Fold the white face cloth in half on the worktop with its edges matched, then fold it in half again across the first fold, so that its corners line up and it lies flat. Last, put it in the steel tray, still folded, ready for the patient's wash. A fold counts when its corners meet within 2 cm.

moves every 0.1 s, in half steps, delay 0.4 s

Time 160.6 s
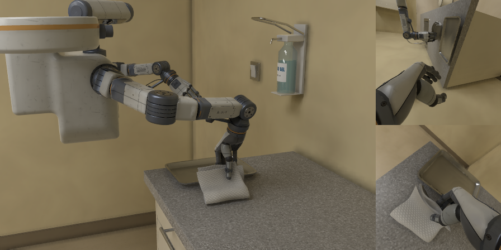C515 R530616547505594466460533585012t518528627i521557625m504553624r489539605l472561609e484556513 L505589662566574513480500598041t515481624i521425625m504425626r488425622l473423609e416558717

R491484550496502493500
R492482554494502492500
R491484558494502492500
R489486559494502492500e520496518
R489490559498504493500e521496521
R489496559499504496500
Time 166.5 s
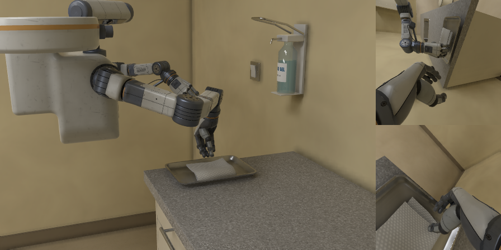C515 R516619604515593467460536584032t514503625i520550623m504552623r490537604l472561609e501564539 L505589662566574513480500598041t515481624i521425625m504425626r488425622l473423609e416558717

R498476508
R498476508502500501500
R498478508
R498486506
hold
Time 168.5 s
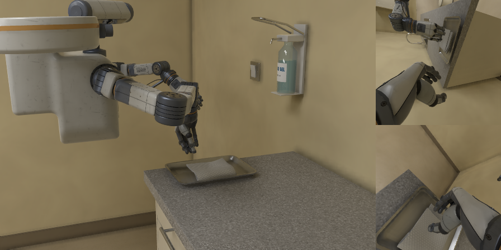C515 R499612588526593474464534587032t514503625i520550623m504552623r490537604l472561609e487558516 L505589662566574513480500598041t515481624i521425625m504425626r488425622l473423609e416558717

R498532493
R501518498
hold
hold
R504502501501498498500
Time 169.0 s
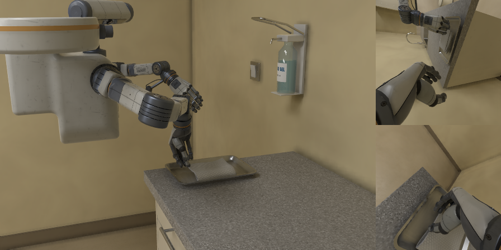C515 R495621581526593474464534587032t514503625i520550623m504552623r490537604l472561609e481557510 L505589662566574513480500598041t515481624i521425625m504425626r488425622l473423609e416558717

R506504502
R505504504
R504500507
R505500510
R507500511
R509500511
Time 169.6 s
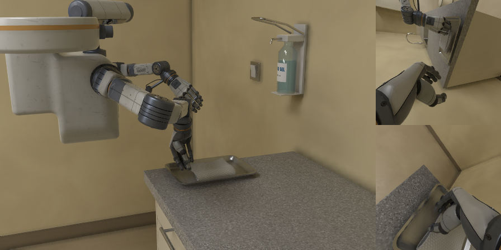C515 R496623581527593475464534587032t514503625i520550623m504552623r490537604l472561609e481558510 L505589662566574513480500598041t515481624i521425625m504425626r488425622l473423609e416558717

R509500511
R507500511
R506498508
R505498506
hold
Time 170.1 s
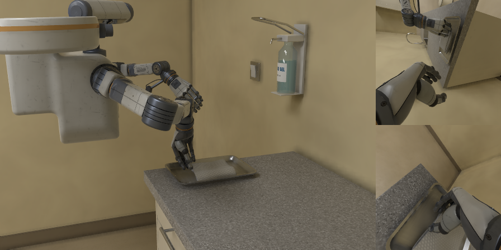C515 R498623584527593475464534587032t514503625i520550623m504552623r490537604l472561609e483560512 L505589662566574513480500598041t515481624i521425625m504425626r488425622l473423609e416558717

hold
hold
R493502496
R487502494
R484502499498500499500
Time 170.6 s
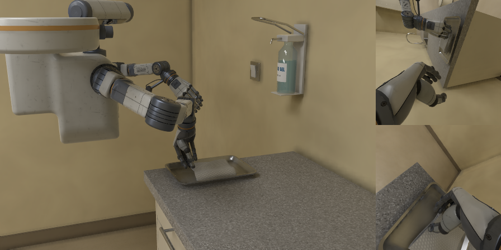C515 R499623586527593475464534587032t514503625i520550623m504552623r490537604l472561609e485560514 L505589662566574513480500598041t515481624i521425625m504425626r488425622l473423609e416558717

R483502509496500499500
R484504520494500498500
R486506527493502496500
R491506529495502496500
R497504524496500499500
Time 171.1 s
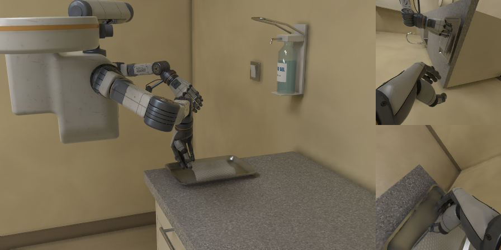C515 R496624586527592474464535586032t514503625i520550623m504552623r490537604l472561609e485561514 L505589662566574513480500598041t515481624i521425625m504425626r488425622l473423609e416558717

R506502516
R510502509498500499500
R511500503m500501501
R514500502m500503502
R515502500
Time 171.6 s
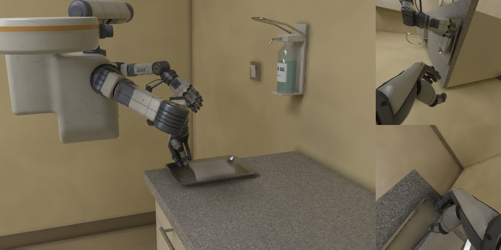C515 R494625592529591469465540585032t514503625i520550623m504552623r490537604l472561609e490565521 L505589662566574514480500598041t515481624i521425625m504425626r488425622l473423609e416558717

R513500500m500501500
R515500500
R512500502m500500499
R506500500
Rm500499500
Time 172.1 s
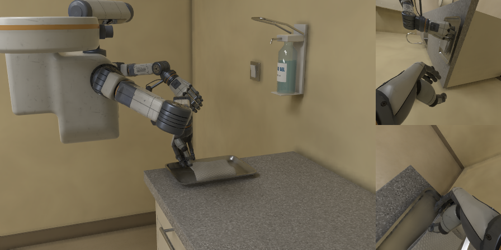C515 R498625592529590469466540585033t514503625i520550623m504553624r490537604l472561609e491565522 L505589662566574513480500598041t515481624i521425625m504425626r488425622l473423609e416558717

R495500496
R487500496
R481498494
R478494491
R477486487
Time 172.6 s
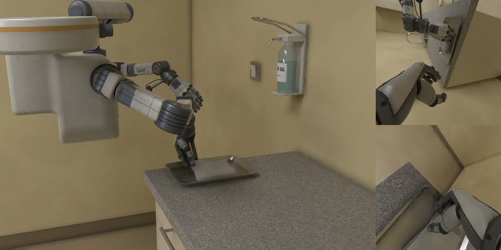C515 R499625592529590469466540585033t514503625i520550623m504552624r490537604l472561609e491565522 L505589662566574513480500598041t515481624i521425625m504425626r488425622l473423609e416558717

R477474485e493478483
R483464487
R489460486
R493462488
R497468491
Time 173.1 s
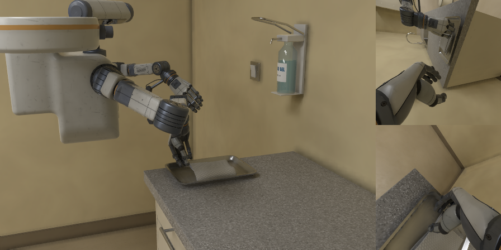C515 R494623590529590469466540585032t514503625i520550623m504552624r490537604l472561609e489564520 L505589662566574513480500598041t515481624i521425625m504425626r488425622l473423609e416558717

R499482496
hold
hold
hold
Lt505498500i501496500
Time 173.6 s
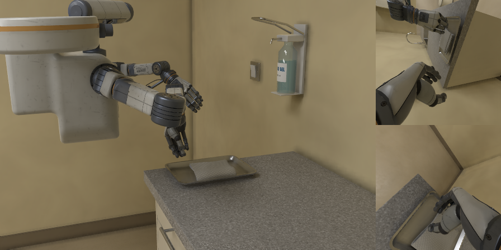C515 R492613587529590469466540585032t514503625i520550623m504552624r490537604l472561609e488558516 L505589662566574513480500598041t515481624i521425625m504425626r488425622l473423609e416557717

Lt529484498i501481499m500488502r500495501l500499500
Lt548463486i503459493m500466502r498476501l497492499
Lt545445469i505444478m500443491r497456494l493479495
Lt518438457i504456475m500443479r496445480l490466485
Lt491450463i502478484m500465481r497459477l491466480
Lt487474480i501493493l496480485
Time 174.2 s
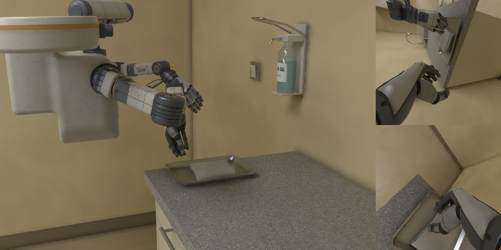C515 R492613587529590469466540585032t514503625i520550623m504552624r490537604l472561609e488558516 L505589662566574513480500598043t535472624i522412625m504417627r487421623l472423609e416557717

Lt493493496i499502502m500498498l499493493
Lt499508507i494523518m500521513r500507506l500501500
Lt493521513i490552525m500568514r502545521l501518511
Lt482534511i493574517m501594480r505588502l510560510
Lt470542500i498563504m502572453r507585463l515575481
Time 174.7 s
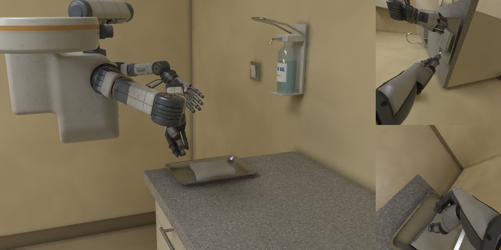C515 R492613587529590469466540585032t514503625i520550623m504552624r490537604l472561609e488558516 L505589662566574513480500598026t560399576i526362603m504353609r483358600l461381589e416557717

Lt474534493m501530456r505548447l512554461
Lt483521493i501512497r502512465l508518464
Lt491510496i500504499m501501494l503502486
Lt497503498i500505499l501500495
R500502500 L507502490496494505500t497502498i500502500l500499497
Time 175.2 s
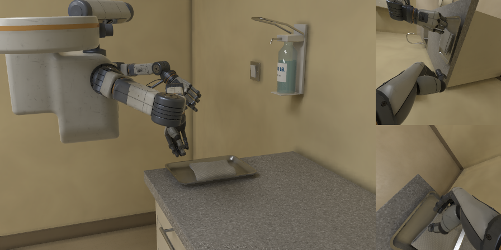C515 R492613587529590469466540585032t514503625i520550623m504552624r490537604l472561609e488558516 L505589662566574513480500598000t531445585i517448626m505456580r490459578l475460577e416557717

R502506499 L519506470492486512500t499501499
R504508499 L528510454489480517500t499501499
R504508499 L532512449488476519500t499500500
R504510499 L532510449488474519500t499500500
R505510497 L531510451486474519500
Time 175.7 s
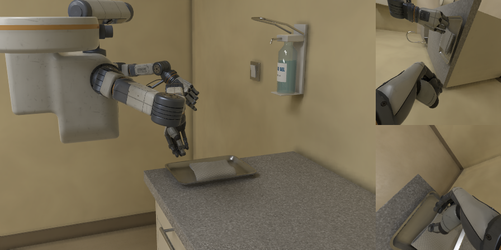C515 R491613587529590469466540585032t514503625i520550623m504552624r490537604l472561609e488558516 L506589660563576514477501597000t522455581i517452625m506457574r490460566l477461560e418558716

R505510497 L532512449486476519500
R504510499 L534512450486476519500
R504512499 L534512450486476519500
R504512499 L531512451486476519500
R504512499 L531510451486476519500
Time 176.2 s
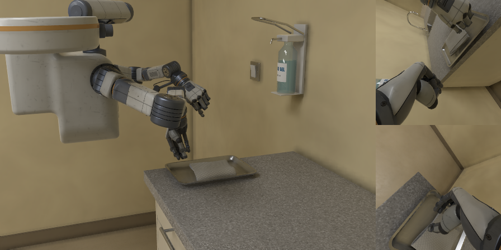C515 R493616586529590469466541585032t514503625i520550623m504552624r490537604l472561609e487559516 L515594645542589516453507588000t521456580i517453624m506457574r490460566l477461560e440563708

R504512499 L533512452486476519500
R504510499 L533512452488476519500
R504510499 L531512451488476519500
R504510499 L528512456486474519500
R504510499 L524510468486474519500
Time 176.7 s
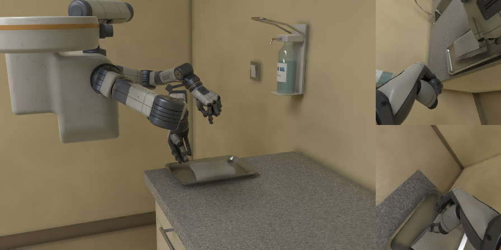C515 R494619586529590469466541585032t514503625i520550623m504552624r490537604l472561609e487560516 L524597631521597511432507573000t521456580i517453624m506457574r490460566l477461560e456566695

R504508501 L524514468487478517500e524498463
R504508501 L530526455486482512500
R504506501 L533542445485484508500
R504506501 L534556443485484508500
R502506501 L528566454485486508500
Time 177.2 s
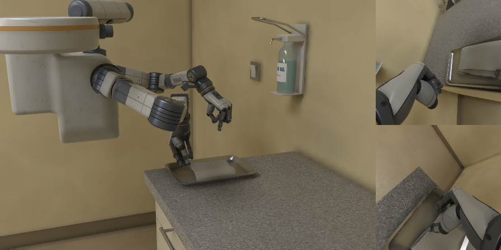C515 R496622586529590469466540585032t514503625i520550623m504552624r490537604l472561609e487561516 L530601620501600501417500555000t521456580i517453624m506457574r490460566l477461560e466566682

R502506501 L518570468491490503500
R502506501 L510564482496496499500
R502504501 L505552491
R502502501 L502532499
L500514500500500500500
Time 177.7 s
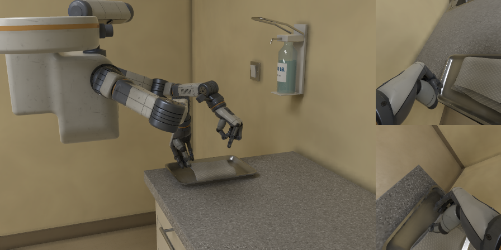C515 R496624586529590469466540585032t514503625i520550623m504552624r490537604l472561609e487562517 L538614607493599489410499544000t521456580i517453624m506457574r490460566l477461560e469572670

hold
hold
hold
R501500498 L498504499
L496508499
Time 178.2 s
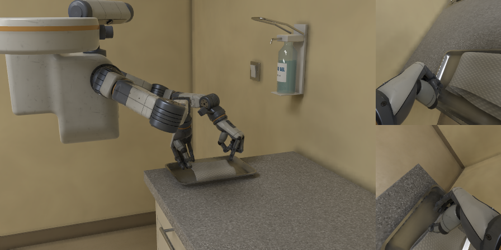C515 R497624586529590469466540585032t514503625i520550623m504552624r490537604l472561609e487562517 L539624605494599488410500543000t521456580i517453624m506457574r490460566l477461560e468577666

R501500498502500501500 L497510497
R502498501 L497508497
R507498504 L494506498498500499500
R510500509 L494502498
R511500512 L494500498
R511500512 L494500498
R512500510 L494502498
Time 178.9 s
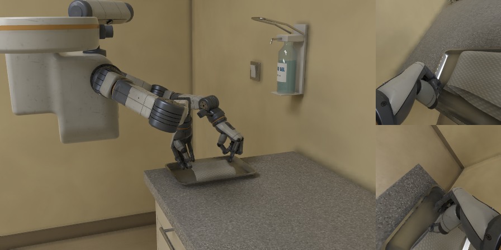C515 R497624586529591469465540585032t514503625i520550623m504552624r490537604l472561609e487562516 L538626605494599488410500543000t521456580i517453624m506457574r490460566l477461560e467578666

R512500510
R510500509 L498500499
R508500509 L498500499
hold
hold
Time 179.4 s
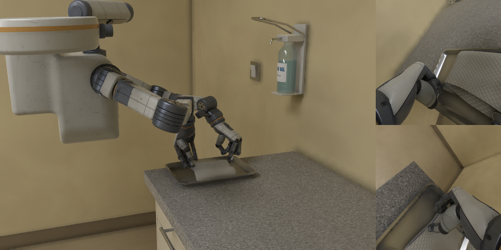C515 R500624589529591469465540585032t514503625i520550623m504552624r490537604l472561609e489563520 L536626604494599487410500543000t521456580i517453624m506457574r490460566l477461560e467579667

R500500500
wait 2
R494498498
R489498497498502499500
R485498495
R481498494
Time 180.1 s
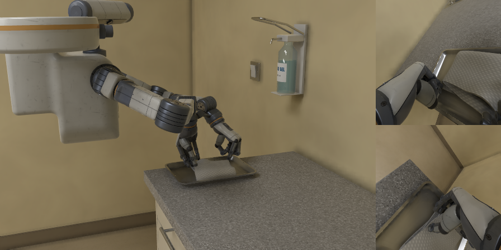C515 R501624590529591469465540585032t514503625i520550623m504552624r490537604l472561609e490564521 L536626604494599487410500543000t521456580i517453624m506457574r490460566l477461560e467579667

R478498491
R476494491
R476480491
R478464491
R481454492
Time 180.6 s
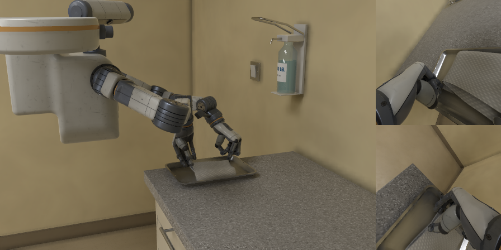C515 R498624589529590469466540585032t514503625i520550623m504552624r490537604l472561609e490563520 L536626604494599487410500543000t521456580i517453624m506457574r490460566l477461560e467579667

R487454494
R493470496
R498490499
hold
hold
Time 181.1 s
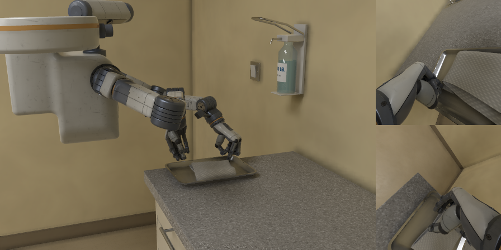C515 R492615587529590469466540585032t514503625i520550623m504552624r490537604l472561609e488560517 L536626604494599487410500543000t521456580i517453624m506457574r490460566l477461560e467579667

L504498501502500501500
L508498500
L512496502
L511490503
L508476507
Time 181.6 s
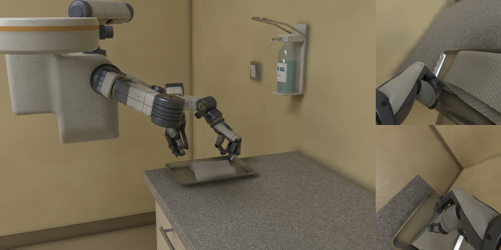C515 R491613587529590468466540585032t514503625i520549623m504552624r490537604l472561609e488559516 L536626604494599487410500543000t521456580i517453624m506457574r490460566l477461560e467579667

L505458510
L499438516e508470523
L494432519e506466529
L496456513
L499484504
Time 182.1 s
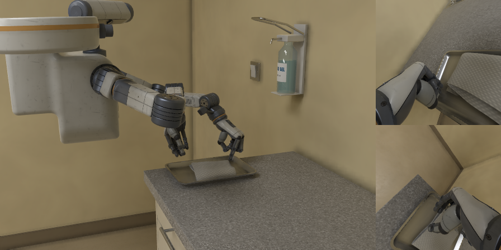C515 R491613587529590468466540585032t514503625i520549623m504552624r490537604l472561609e488559517 L539621606494599488410500543000t521456580i517453624m506457574r490460566l477461560e468576666

hold
L500500500
R500498500t501519500i501514503m500515502r499518513l500510500 L497498503501500498500
R501488496501500502500t501507500i501534503m500527502r498544517l499520501 L489486517507506496500
R503474490503502503500t501491500i500535503m500537501r498547514l499530498 L479472535513514491500
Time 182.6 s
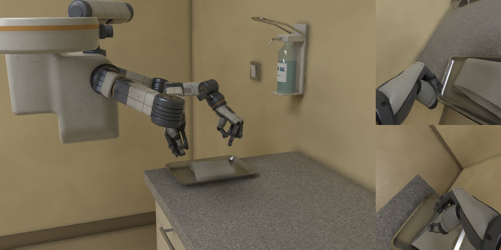C515 R491613587529590468466540585032t514503625i520549623m504552624r490537604l472561609e488559517 L538611608494599488410500543000t521456580i517453624m506457574r490460566l477461560e469571670

R502466486505504504500i500529500r499529504l500521498 L471458548518520489500
R503462484505504506500t501490499m500515499r500518500l502510498 L465454554520524487500
R506458481507504506500i500506499l502503499 L461454559521524485500
R507456475507504506500l501503499 L460458563520524487500
R511458470507504506500 L460464563519524487500
